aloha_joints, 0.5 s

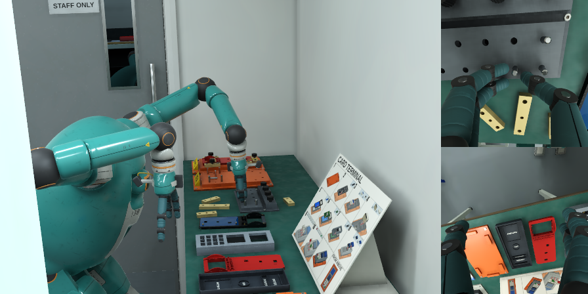R joints 121 120 -78 134 114 -93 -49, 326 -368 171, 0 1 -100, 0 100 1, 126, tips 0 -75 146, 12 74 147, -12 74 147. L joints 132 73 -113 118 -84 65 -18, 469 217 38, 6 6 -100, 9 -99 -5, 15, tips 0 17 146, 12 -16 146, -12 -15 146. Torso joints 384. Base. Camera 640 -1674 720, -12 96 -25, 99 12 -4
[2.313, 1.275, -1.974, 2.062, -1.471, 1.141, -0.306, 0.12, 0.000, 0.017, 0.146, 0.012, -0.016, 0.146, -0.012, -0.015, 0.146, 2.119, 2.097, -1.370, 2.332, 1.986, -1.623, -0.851, 1.00, 0.000, -0.075, 0.146, 0.012, 0.074, 0.147, -0.012, 0.074, 0.147, 0.384, 0.000, 0.000, 0.000]

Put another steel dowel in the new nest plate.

[2.311, 1.276, -1.974, 2.061, -1.472, 1.139, -0.308, 0.03, 0.000, 0.010, 0.146, 0.012, -0.011, 0.146, -0.012, -0.010, 0.146, 2.119, 2.097, -1.370, 2.331, 1.986, -1.623, -0.851, 1.00, 0.000, -0.075, 0.146, 0.012, 0.074, 0.147, -0.012, 0.074, 0.147, 0.384, 0.000, 0.000, 0.000]
